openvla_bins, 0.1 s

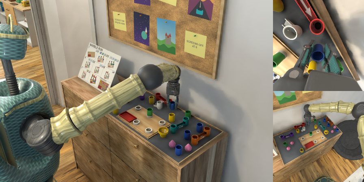R 230 88 1786, 3 87 49, 98 6 -17, 34. Base. Camera 1026, -3 -87 -49

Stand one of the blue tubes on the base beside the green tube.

112 121 126 129 149 140 0 128 128 128
